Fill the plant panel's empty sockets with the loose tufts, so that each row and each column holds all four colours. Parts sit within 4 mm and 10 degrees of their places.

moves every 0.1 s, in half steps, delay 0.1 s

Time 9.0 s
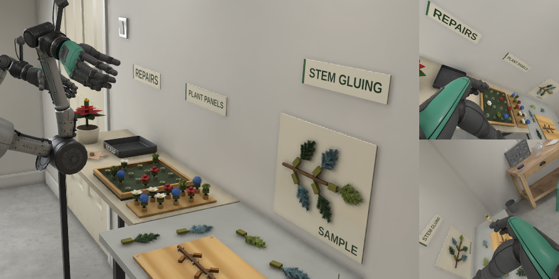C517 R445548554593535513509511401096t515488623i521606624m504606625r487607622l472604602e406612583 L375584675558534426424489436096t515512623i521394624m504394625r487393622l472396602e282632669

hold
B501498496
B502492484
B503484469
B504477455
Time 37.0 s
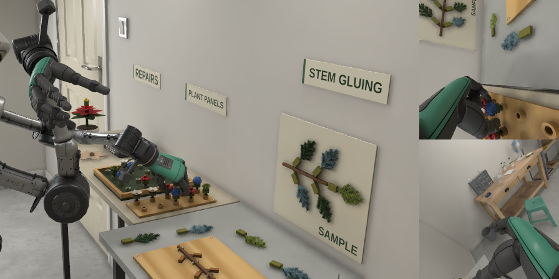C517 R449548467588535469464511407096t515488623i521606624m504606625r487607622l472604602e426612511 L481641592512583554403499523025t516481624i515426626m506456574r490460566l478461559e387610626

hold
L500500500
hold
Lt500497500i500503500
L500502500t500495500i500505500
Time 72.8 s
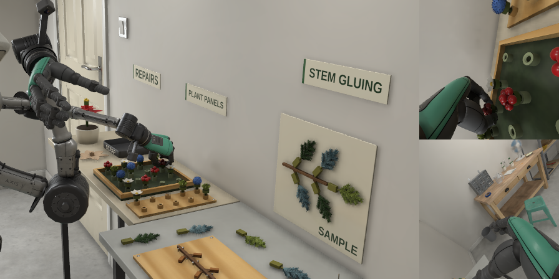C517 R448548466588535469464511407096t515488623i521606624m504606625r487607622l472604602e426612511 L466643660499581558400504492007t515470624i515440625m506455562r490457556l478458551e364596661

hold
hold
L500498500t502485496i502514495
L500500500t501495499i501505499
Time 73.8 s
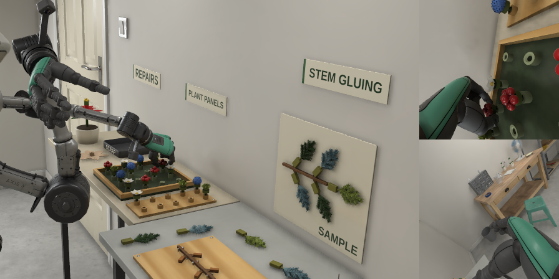C517 R449548467588535469464511407096t515488623i521606624m504606625r487607622l472604602e427612511 L466643660497581558400502492012t515473624i516437626m506455563r490457556l478458551e364595661

Lt500507500i500490500m500500505r500500505l501502505
Lm500500506r500501504l501501504
Lm500500506r500501507l500500504
Lm500500506l501501504
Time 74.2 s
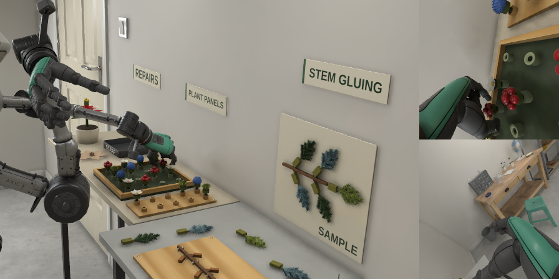C517 R449548467588535469464511407096t515488623i521606624m504606625r487607622l472604602e427612511 L466643660497581558400502492025t515481624i515426626m506456569r490459561l478460555e364595661

L500498500m500501505r500501504l501501504
L500486500r500500502
L501472498
L502456492500502500500
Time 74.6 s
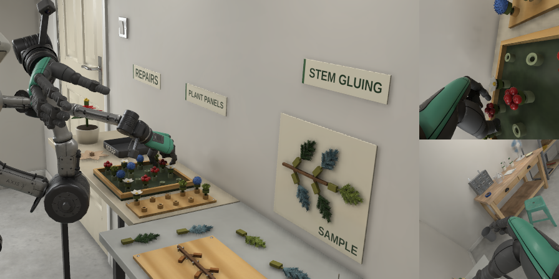C517 R449548467588535469464511407096t515488623i521606624m504606625r487607622l472604602e427612511 L466641660497581558400502492025t515481624i515425626m506457574r490460566l479461559e364595661

L507446481500504500500
L518458451497508501500
L529476419496514503500e538490474
L535490403496518503500e544492466
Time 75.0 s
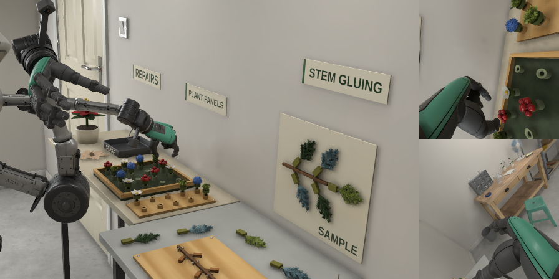C517 R448548467588535469464511407096t515488623i521606624m504606625r487607622l472604602e427612511 L469632652500582557400502497025t515481624i515425626m506457574r490459566l479461559e367592660

L534496401496518503500e544498462
L534498401496516500500e544502457
L533500402496516500500e543502454
L534502405496518500500e541502453
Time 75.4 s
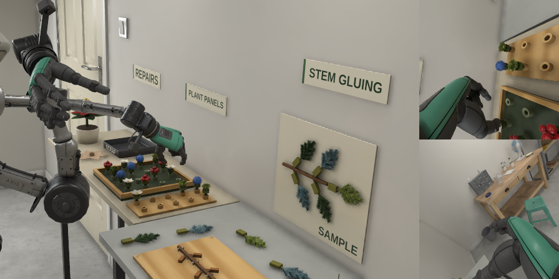C517 R449548467588535469464511407096t515488623i521606624m504606625r487607622l472604602e426612511 L477631631506584555400500510025t515481624i515425626m506457574r490459566l479461559e376591652

L532508409496518503500e538504452
L528516422497514501500e531508455
L521524439497510501500
L510536467498506499500
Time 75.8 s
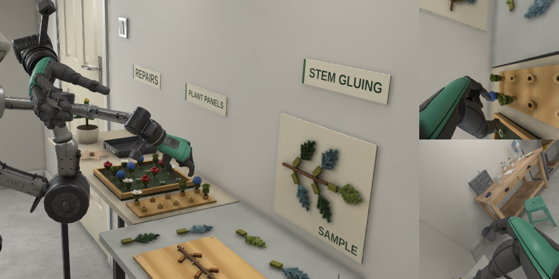C517 R449548466588536469464511407096t515488623i521606624m504606625r487607622l472604602e426612511 L484634612511585552402499521025t515481624i515425626m506457574r490459566l479461559e385592642

L503542490
L499536502
L499524502
L500510500
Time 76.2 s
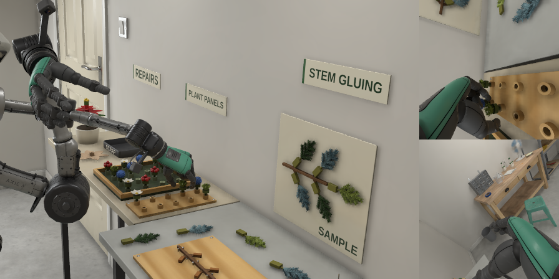C517 R449548467588535469464511407096t515488623i521606624m504606625r487607622l472604602e427612511 L485642610512585551403500523025t515481624i515425626m506457574r490459566l479461559e386596639

hold
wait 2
L499500502t500495500i500506500
hold
Lt500495500i500506500
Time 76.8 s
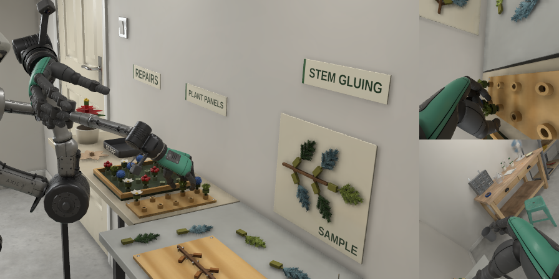C517 R449548467588535469464511407096t515488623i521606624m504606625r487607622l472604602e427612511 L485643610512585551403500523024t515480624i515426626m506457574r490459566l479461559e386597639

L500500500t500496500i500506500
Lt500496500i500506500
Lt500496500i500507500
Lt499496500i500507500
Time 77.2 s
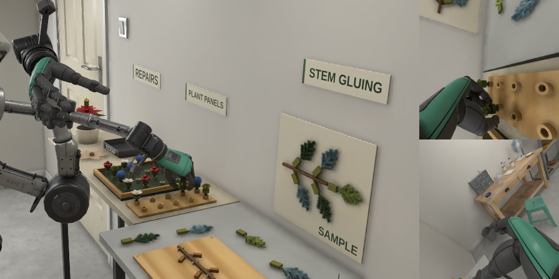C517 R449548467588535469464511407096t515488623i521606624m504606625r487607622l472604602e426612511 L485643610512585551403500523014t516474624i516435626m506457574r490459566l479461559e386597639

Lt499496500i500507500
Lt499500500i500503499
Lt501494498i502509497m500500499r500500499
Lt502487496i503514494m500500497r500500497l500500498
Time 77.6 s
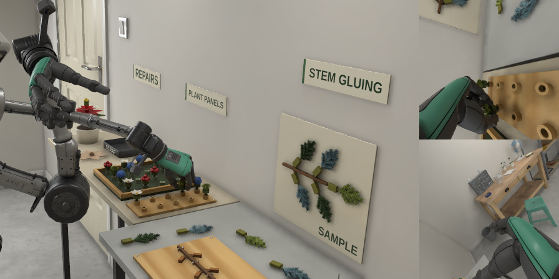C517 R449548466588535469464511407096t515488623i521606624m504606625r487607622l472604602e427612511 L485643610512585551403500523009t515472625i515439627m506457574r490459566l479461559e386597639

Lt502482494i503518493l501500497
L500496500m500500497r500500497
L498484499m500500497r500500497l501499497
L497470501m500500497
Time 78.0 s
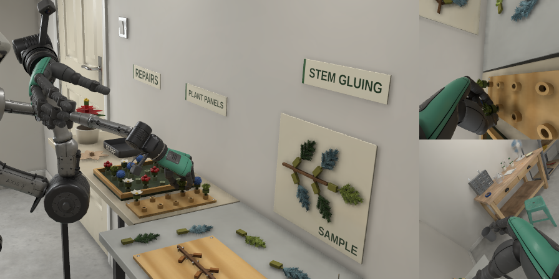C517 R449548467588535469464511407096t515488623i521606624m504606625r487607622l472604602e427612511 L485643610512585551403500523007t516471624i516441625m506456571r490460563l479461557e386597639

L494450504m500500497r500500497l500500498
L487436509m500500497r500499497l500500498e496468518
L461440525
L430456546m500500497r500499497l500499498
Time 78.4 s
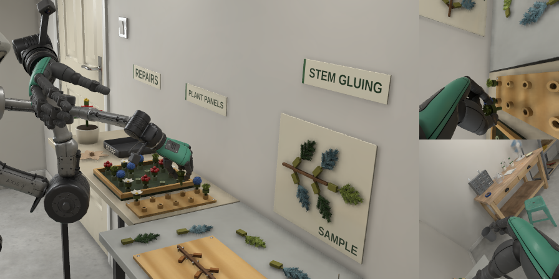C517 R449548467588535469464511407096t515488623i521606624m504606625r487607622l472604602e426612511 L484633611512585551403500523007t516471624i516441625m507456568r490459560l479460554e385592641

L412474555
L408488559m500500497r500499498l500499498
L409498557499500502500
L412506555e418496562
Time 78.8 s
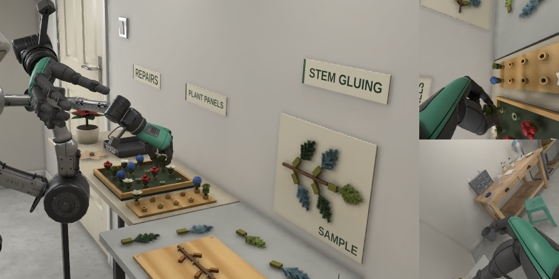C517 R449548467588535469464511407096t515488623i521606624m504606625r487607622l472604602e426612511 L467626621513585551403501523007t516471624i516441625m507456565r490458557l478459552e372591656

L422514548m500499499r500499499l500499500
L436522539
L462536523
L487544509
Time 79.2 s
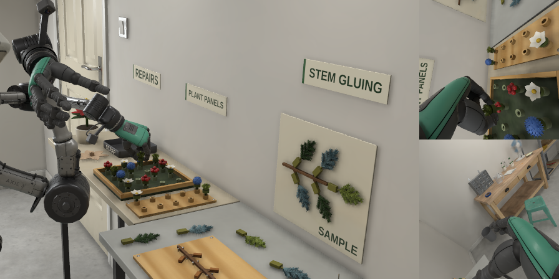C517 R449548467588535469464511407096t515488623i521606624m504606625r487607622l472604602e427612511 L450629631513585551403501523008t516471624i516441625m507455563r490457556l478458551e356591667

L500538500
L501524498
L498512499
hold
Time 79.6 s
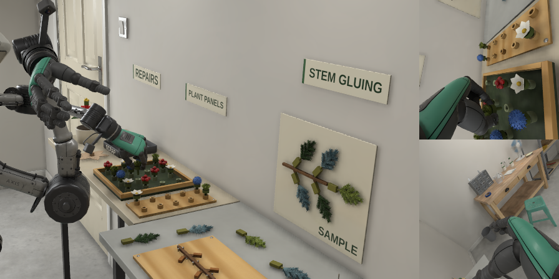C517 R449548467588536469464511407096t515488623i521606624m504606625r487607622l472604602e427612511 L449637632512585551403500523008t516471624i516441625m507455563r490457556l478458551e354594667

L500500500
hold
hold
hold
L502504501500502504500t502481495i504519493
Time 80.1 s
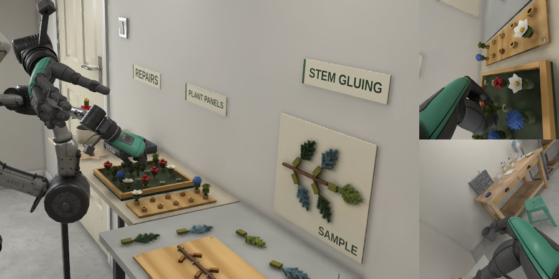C517 R449548467588535469464511407096t515488623i521606624m504606625r487607622l472604602e427612511 L448637632512585551403500523008t516471624i516441625m507455563r490457556l478458551e354594667

L503508499500502509500t502481494i504520492
L503510499500500509500
L500508500t502481494
L500506500500500500500
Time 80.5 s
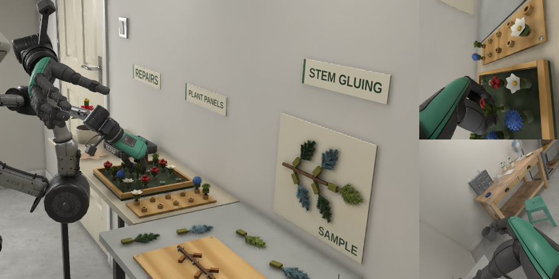C517 R449548467588535469464511407096t515488623i521606624m504606625r487607622l472604602e427612511 L449639632508586551403495523007t515470624i519440626m507455563r490457556l478458551e355594667

L498508499
L498510499t504481494
L498514499499500497500
L498518499t506481494
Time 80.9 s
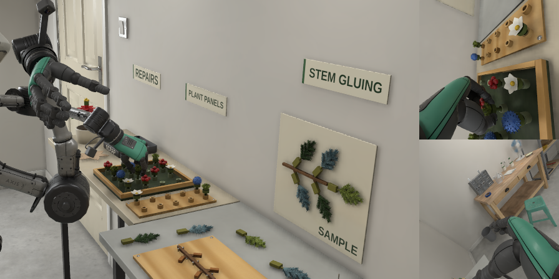C517 R449548466588535469464511407096t515488623i521606624m504606625r487607622l472604602e427612511 L449640632509585551403496524007t514470624i519440626m507455563r490457556l478458551e355595667

L497518501499500497500
L497518501
L496518500498500499500
L498514499t507481494
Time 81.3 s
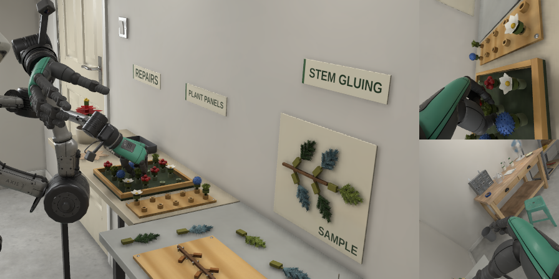C517 R448548466588535469464511407096t515488623i521606624m504606625r487607622l472604602e427612511 L449643632511585551403498524007t514470624i519440626m507455563r490457556l478458551e354596667

hold
L497506501501500503500
L497502501500500504500
L500500500499500506500t508481494
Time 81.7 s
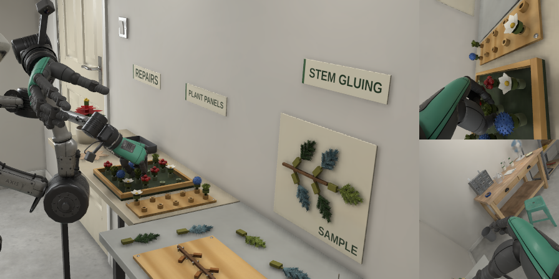C517 R448548466588535469464511407096t515488623i521606624m504606625r487607622l472604602e427612511 L449643632511585551403498524007t515470624i519440626m507455563r490457556l478458551e354596667

L500498500500500504500e507490499
L498498499501500503500
hold
hold
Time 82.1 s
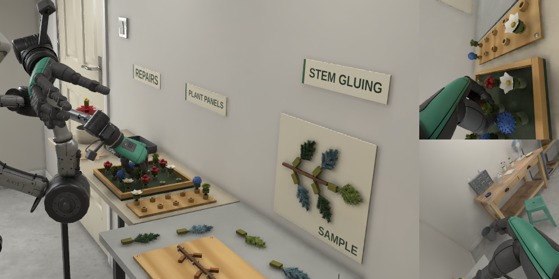C517 R449548467588535469464511407096t515488623i521606624m504606625r487607622l472604602e427612511 L449643633508585551403495524008t518471624i519440626m507455563r490457556l478458551e355595667

Lt503485496i500517494
L499502497t501495499i500505499
Lt500501500i501500500
Lt500501500i501499500
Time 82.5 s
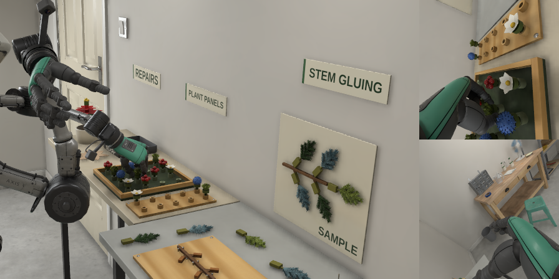C517 R449548467588535469464511407096t515488623i521606624m504606625r487607622l472604602e427612511 L449643632508585551403495524009t518471624i518440626m507455563r490457556l478458551e355595667

L500500500t500502500i500498500
Lt501502500i500498500
Lt500505500i500493500m500500502r500501501l500501501
L500496500t499509500i499488499m500501506r500501502l500500503
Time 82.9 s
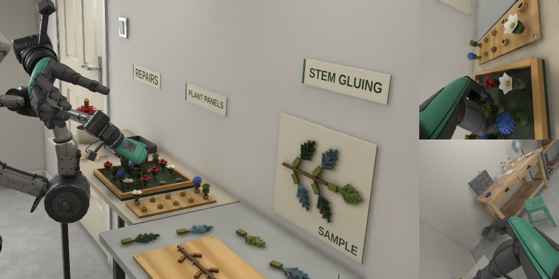C517 R449548467588535469464511407096t515488623i521606624m504606625r487607622l472604602e427612511 L449643632508586551403495524013t518474624i519437626m507455563r490457556l478458551e355595666

Lt498507500i498490499r500502506l500501504
Lt498503500i497494499m500500506r500501504l501503504
Lt498500500m499500506r500503504l501502505
Lr500502503
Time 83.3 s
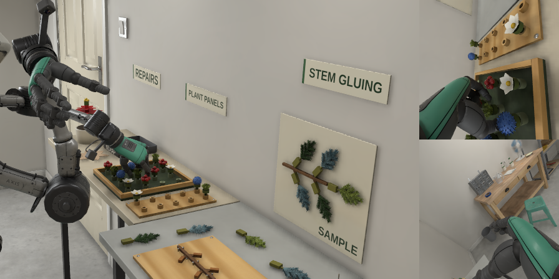C517 R449548467588535469464511407096t515488623i521606624m504606625r487607622l472604602e427612511 L449643632508586551403495524025t516481624i516426625m507456570r490459561l478461556e355595666

L500498500t499500500r500501503
L499488502i499500500m500500501l500500502
L500474500
L504456497r500499501
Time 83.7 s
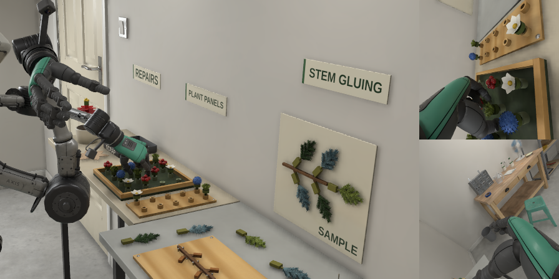C517 R449548467588535469464511407096t515488623i521606624m504606625r487607622l472604602e427612511 L449641633508586551403495524025t515481624i515426625m506456574r490461564l478461559e355594667

L514446494501496498500r500499501
L546458483503490499500r500499501
L579478472505486498500r500500501
L594490464505482498500e591496434
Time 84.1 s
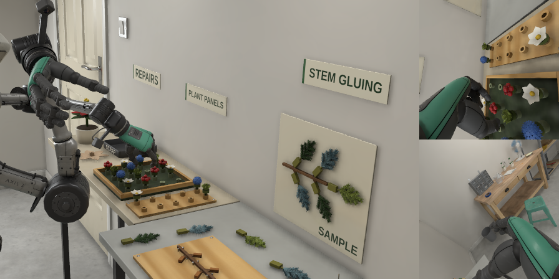C517 R448548467588535469464511407096t515488623i521606624m504606625r487607622l472604602e427612511 L456632630506585552402496519025t515481624i515426625m506456574r490460565l478461560e361592664

L597494466504482496500e588492426
L596498465504482496500
L596502465504482496500
L596504465505482494500
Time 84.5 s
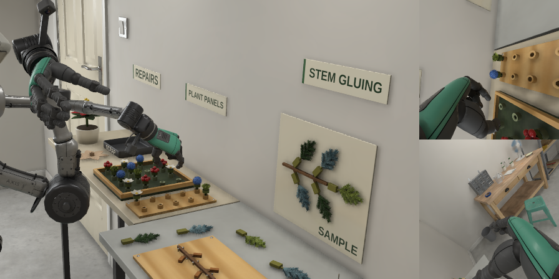C517 R449548467588535469464511407096t515488623i521606624m504606625r487607622l472604602e427612511 L476631623500583555400496505025t515481624i515426625m506456574r490460566l478461560e380591648

L590508467505484494500
L573516474504486496500
L554526482504490496500
L530536490
